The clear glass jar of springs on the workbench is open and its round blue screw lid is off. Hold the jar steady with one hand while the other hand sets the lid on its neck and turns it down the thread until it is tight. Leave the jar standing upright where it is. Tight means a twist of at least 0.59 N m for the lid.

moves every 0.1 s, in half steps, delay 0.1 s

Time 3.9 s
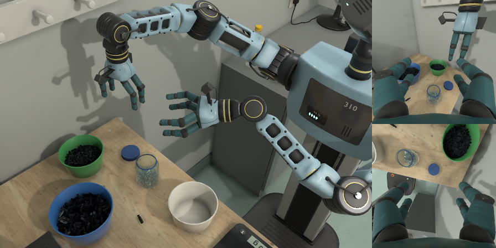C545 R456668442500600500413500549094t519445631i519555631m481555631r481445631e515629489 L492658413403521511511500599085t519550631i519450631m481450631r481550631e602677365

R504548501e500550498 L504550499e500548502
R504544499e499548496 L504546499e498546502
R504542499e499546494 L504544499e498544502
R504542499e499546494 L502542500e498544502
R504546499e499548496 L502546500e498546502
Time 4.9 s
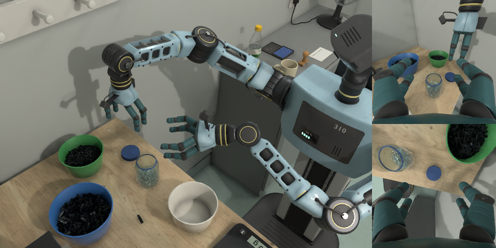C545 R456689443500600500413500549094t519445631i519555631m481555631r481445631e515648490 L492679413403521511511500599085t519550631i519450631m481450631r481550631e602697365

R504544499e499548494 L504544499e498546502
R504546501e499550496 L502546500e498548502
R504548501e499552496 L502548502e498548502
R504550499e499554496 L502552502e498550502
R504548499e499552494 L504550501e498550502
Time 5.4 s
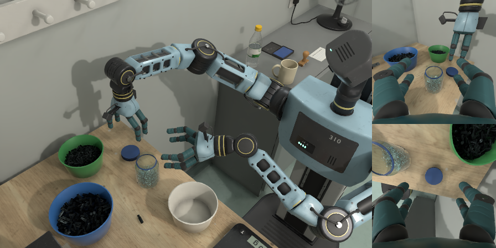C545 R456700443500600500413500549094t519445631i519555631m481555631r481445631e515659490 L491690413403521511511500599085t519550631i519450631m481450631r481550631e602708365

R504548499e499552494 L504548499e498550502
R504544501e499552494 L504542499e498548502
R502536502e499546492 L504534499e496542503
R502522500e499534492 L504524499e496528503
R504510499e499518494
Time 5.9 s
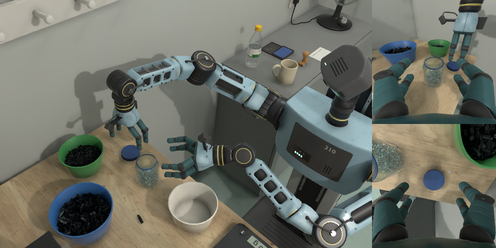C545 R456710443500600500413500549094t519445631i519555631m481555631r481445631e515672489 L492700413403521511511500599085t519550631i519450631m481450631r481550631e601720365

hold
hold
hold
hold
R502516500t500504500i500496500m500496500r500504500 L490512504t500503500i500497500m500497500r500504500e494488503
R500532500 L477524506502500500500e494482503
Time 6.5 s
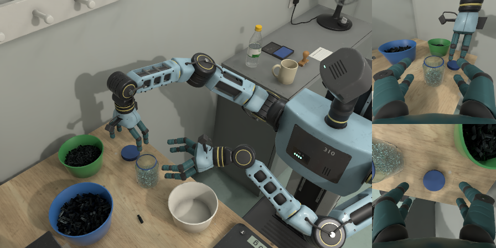C545 R456711442500600500413500549094t519445631i519555631m481555631r481445631e515673489 L492701413403521511511500599085t519550631i519450631m481450631r481550631e601720365

R500550500t500504500i500496500m500496500r500504500 L463538510r500503500e489472508
R502558498t500504500i500496500m500496500r500504500 L457548509e488470512
R504556499t500504500i500496500m500496500r500505500 L455554507e485474521
R504548499t500505500i500495500m500495500 L455554507e485486531
R504536501t500505500i500495500m500495500r500505500 L462550506e485500535
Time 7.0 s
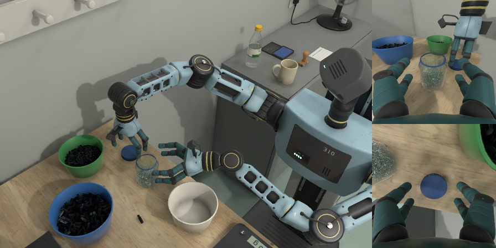C545 R455722442500600501413500549082t519451631i519549631m481549631r481451631e513677492 L482710415403521511511499599090t519553631i519447631m481447631r481553631e598715369

R504526501t500505500i500495500m500495500r500505500 L470544505e489510534
R504514499t500505500i500495500m500495500r500505500 L480536503
Rt500505500i500495500m500495500r500505500 L488524502
Rt500505500i500495500m500495500r500505500 L496514501
Rt500505500i500495500m500495500r500505500
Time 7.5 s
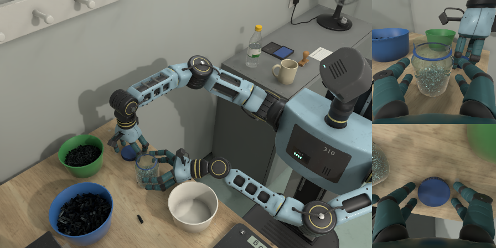C545 R456727442500600500413500549067t519459631i519543631m481543631r481457631e513678493 L476719416403521511511500599090t519553631i519447631m481447631r481553631e597717374

Rt500505500i500495500m500495500r500505500 L502500500
Rt500505500i500495500m500495500r500505500
Rt500505500i500495500m500495500r500505500
Rt500505500i500495500m500495500r500505500
Rt500505500i500495500m500495500r500505500
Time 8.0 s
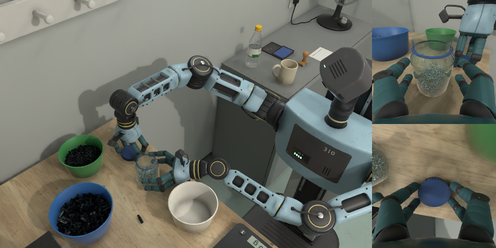C545 R456727442500600500413500549054t519466631i519536631m481536631r481464631e513678493 L475719416403521511511500599090t519553631i519447631m481447631r481553631e597717374

Rt500501500i500495500m500495500r500505500
Ri500500499m500500499r500505500
Rt500505499i500494499m500494499r500506499
Rt500516496i500478495m500478495r500521495
R502496502t500525492i500463488m500463488r500534487 Lt500495500i500505500m500505500r500494500
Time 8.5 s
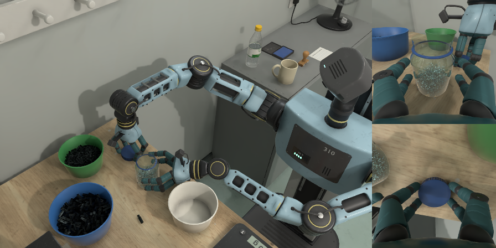C545 R456727442500600500413500549051t519468631i519535631m481534631r481468631e513678493 L475719416403521511511500599090t519553631i519447631m481447631r481553631e597717374

R502482502t500527491i500459484m500459484r500538484 L502500502
R500464500498500500500t500525492i500460485 Lt500495500i500505500m500505500
R502438500498494500500r500537485 Lt500495500i500505500m500505500r500494500
R504414497500486500500 Lt500495500i500505500m500505500r500494500
R506394497502472500500 Lt500495500i500505500m500505500r500494500
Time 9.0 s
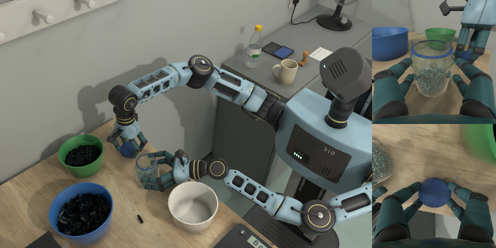C545 R455720442500600499412500547047t519470630i519533631m481532631r481470630e514675491 L475720416403521511511500599078t519546631i519452631m481453631r481546631e597717374

R507386493502462500500 Lt500495500i500500501m500505500r500494500
R517390479500454500500 Lt500495500i500499500m500505500r500495500
R530404459500452500500 L502498500t500495500m500501500r500499500
R548436434500450502500 Lt500491499i500516499m500516499r500485499
R559468416500452502500 Lt500481498i500533496m500532496r500470495
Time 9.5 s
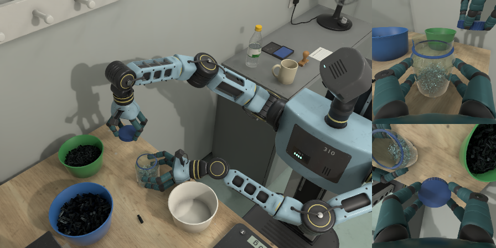C545 R457698439501600499402501522047t520470630i519533631m481532631r481470630e516668482 L475720416403521511511500599072t519541631i519453631m481455631r481542631e597717374

R563494411502454500500e503498469 Lt500473495i500544490m500545489r500458488
R559506416502458500500e502502471
R551516429500466500500 Lt500473494
R542518443498476500500
R528516461498486498500 Lt500471493i500544488m500544487r500457486
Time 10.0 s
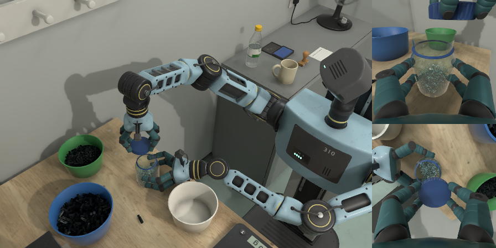C545 R471696419500600500401500486047t520470630i519533631m481532631r481470630e518665475 L475720416403521511511500599067t519540631i519456631m481458631r481540631e596716374

R519512477
R510506488
hold
hold
hold
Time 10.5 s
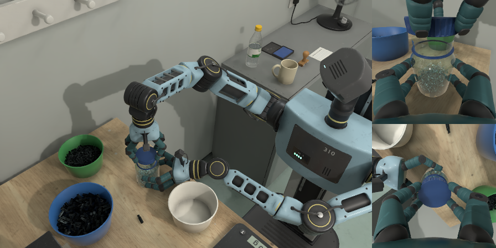C545 R474698415501600500402500481047t520470630i519533631m481532631r481470630e518666474 L475720416403521511511500599067t519539631i519456631m481458631r481539631e596716374

hold
R504504501500500502500
R504508501
R504510501
R502510502
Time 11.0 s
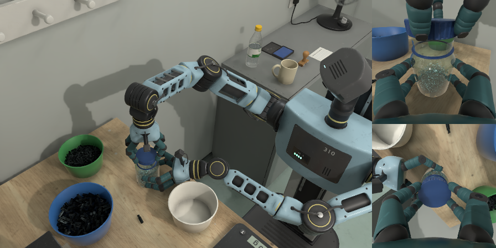C545 R474699415500600500402500481047t520470630i519533631m481532631r481470630e518666475 L475720416403521511511500599067t519539631i519456631m481458631r481539631e596716374

R502510502
R502510502
hold
hold
hold
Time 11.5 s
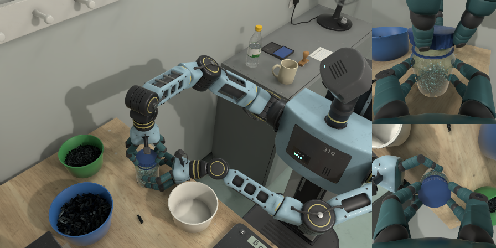C545 R474701416500600500402500482047t520470630i519533631m481532631r481470630e517666476 L475720416403521511511500599067t519539631i519456631m481458631r481539631e596716374

R504504499i501460484m501461484r501537485
R504508499500504500500i501460484m501461484r501537485
R504508499500524500500i501460484m501461484r501537485
R504502499500550500500i501461485m501461484r501536485
R504502499500584500500i501461485m501461484r501537485
R504502499500608500500i501461485m501461484r501537485
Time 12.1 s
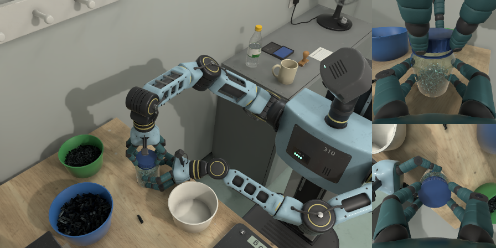C545 R474702415499600500400499500046t520470630i519533631m481532631r481470630e518666476 L475720416403521511511500599067t519539631i519456631m481458631r481539631e596716374

R504502499500622498500i501461485m501461484r501537485e503496491
R502502500500628498500i501461485m501461484r501536485
R502502498500630498500t499524492i502461485m501461484r502537485
R502502498500630500500i502461485m502461484r502537485
R504502499500628500500i502461485m502461484r502537485
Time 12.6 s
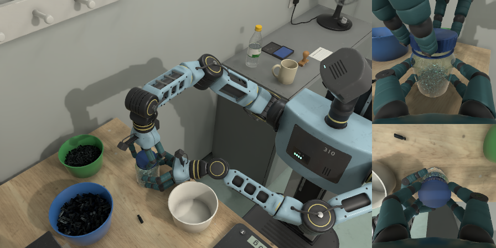C545 R473703415500600501441499581046t519470630i519533631m481532631r481470630e519664474 L475720416403521511511500599067t519539631i519456631m481458631r481539631e596716374

R502502500500628500500i502461485m502461484r502537485e503496493
R502502500498628500500i502461485m502461484r502537485
R502502500500630500500i502461485m502461484r502537485
R502502500500630500500i502461485m502461484r502537485e501500496
R500502500500630500500i502461485m502461484r502537485
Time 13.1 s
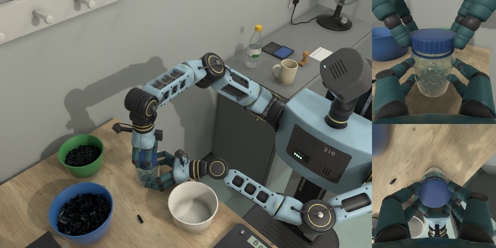C545 R473703415500600501535499594046t519470630i519533631m481532631r481470630e521662473 L475720416403521511511500599067t519539631i519456631m481458631r481539631e596716374

R500502502498628500500i502461485m502461484r502537485e498504500
R502502502498628500500t499524493i502461485m502461484r502537485e496506503
R502502502500628500500i502461485m502461484r502537485
R502502502500630500500i502461485m502461484r502537485e496504501
R502502502500630500500i502461485m502461484r502537485
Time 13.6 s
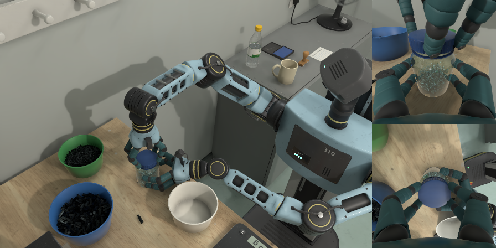C545 R473703415500600500597500523046t519470630i519533631m481532631r481470630e521662474 L475720416403521511511500599067t519539631i519456631m481458631r481539631e596716374

R503502504500628500500i502461485m502461484r502537485e498502502
R503502504500628500500i502461485m502461484r502537485e496504503
R502502502500628500500i502461485m502461484r502537485
R504502501500630498500i502461485m502461484r502537485e500502502
R504502501500630500500i502461485m502461484r502537485e496506503
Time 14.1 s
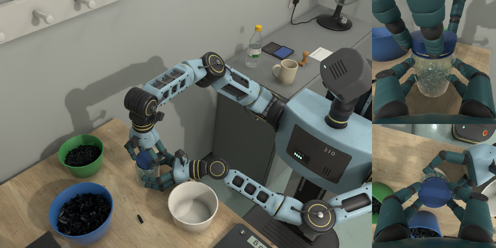C545 R473703415500600500573500432046t519470630i519533631m481532631r481470630e521662474 L475720416403521511511500599067t519539631i519456631m481458631r481539631e596716374

R504502501500630500500i502461485m502461484r502537485
R504502501500622500500i502461485m502461484r502536486
R504502501500586500500i502461485m502461484r502536485
R504502501500546500500i502462485m502461484r502536485
Ri502462485m502461484r502536485
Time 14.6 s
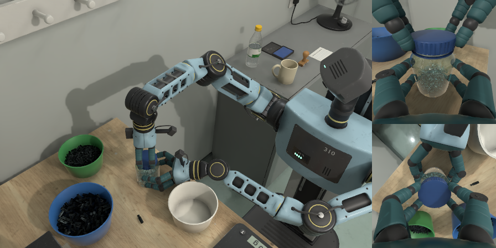C545 R473703416500600500501500400046t518469630i519532631m481532631r481470630e521661475 L476720416403521514514500599067t518539630i519456631m481457631r481539630e597716373

Ri502462485m502461484r502536486
Ri502462485m502461484r502536486
Rt500519495i502470491m502469490r502528491 Lt500479497i500535493m500535493r500468493
R502500500t500507499i501489498m501489498r501510498 L502498498t500493499i500512499m500512499r500489499
R502500500500508500500t500499500i500501500m500501500r500499500 L502498498500492500500t500501500i500499500m500499500r500501500
R504498499500506500500t500497500i500503500m500503500r500497500 L502498500500494500500t500503500i500497500m500497500r500503500
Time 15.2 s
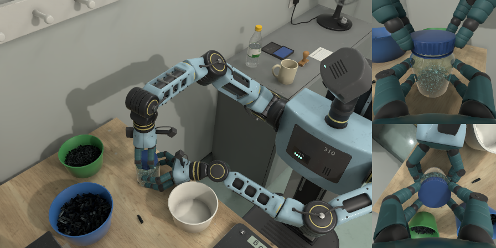C545 R473703416500600500499500400048t518469630i519533631m481534631r481470631e521661475 L476720416403521515515500599068t518540630i519455631m481456631r481540630e597716373

R506498501500504500500t500495500i500504500m500504500r500495500 Lt500504500i500495500m500495500r500505500
R506496501500500500500t500482500i500516500m500516500r500481500 L504496501500498500500t500515501i500486500m500486500r500515501
R506494501t500482501i500521500m500519500r500477500 L506496501500500502500t500515501i500489500m500489500r500513501
R506482499500498500500t500487500i500514500m500513500r500484500 L506496501500502502500t500509501i500496500m500495500r500509501
R506468501498500500500i500505500m500505500r500494500 L506496501m500501500
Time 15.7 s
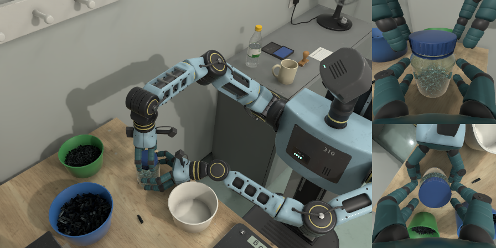C545 R474703416500600500499500400076t518454631i519546631m481546631r481455631e522660475 L476719416403521514514500599092t518553631i519445632m481445632r481551631e597716373

R507452509492500503500 L512486500500502500500t500498501
R512440522487500508500m500499500e508490539 L522472499t500498500
R523440545478500512500 L538450496r500499500
R533448566472500515500 L554434493500502500500
R541458581468500515500 L567422485500506498500
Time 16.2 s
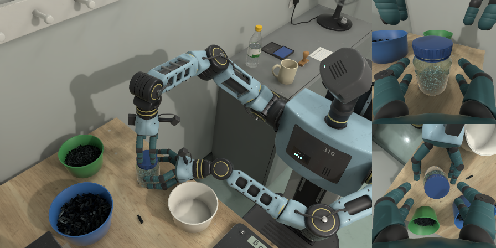C545 R476692420495599490499490401086t518449631i519551631m481551631r481449631e524658489 L480714415403521515515500599091t518553631i519446632m481446632r481554631e599714367

R541464582466500514500 L575420474500512498500
R540468575470500513500 L568432455499518496500
R535474565473500510500 L557448440499522496500
R529480552479498509500 L543462440499522496500
R521484541485498506500 L533472450499518496500
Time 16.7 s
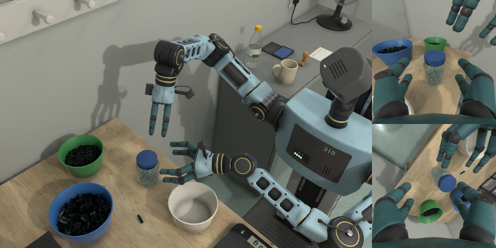C545 R483684437484593466502466406086t518449631i519551631m481551631r481449631e527670515 L494700408406523525525500597091t518553631i519446631m481446632r481553631e608706351

R514490524492500503500 L520482471500512498500
hold
hold
hold
R502498502500500500500
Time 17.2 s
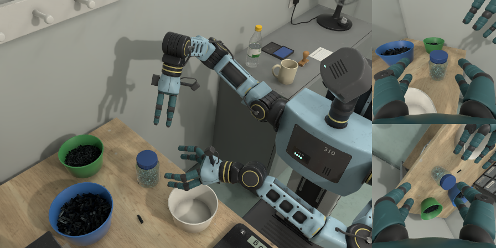C545 R485683441482590461503461408086t518449631i519551631m481551631r481449631e527674518 L497697403408524531532500595091t518553631i519446631m481446632r481553631e611703347

hold
hold
hold
hold
hold
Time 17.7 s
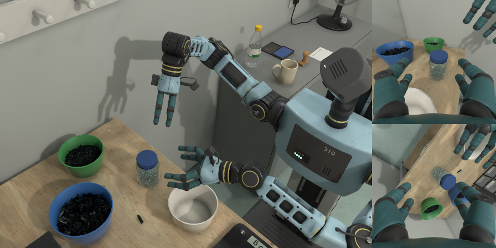C545 R485683441483590461503461408086t518449631i519551631m481551631r481449631e527674518 L497697403408524531532500595091t518553631i519446631m481446632r481553631e611703347

hold
hold
hold
hold
hold
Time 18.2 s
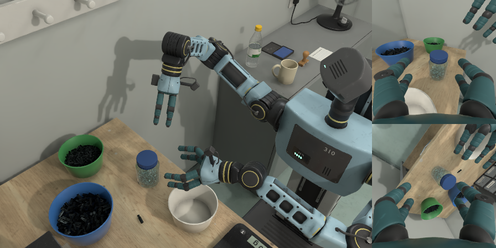C545 R485683441483590461503461408086t518449631i519551631m481551631r481449631e527674518 L497697403408524531532500595091t518553631i519446631m481446632r481553631e611703347

done
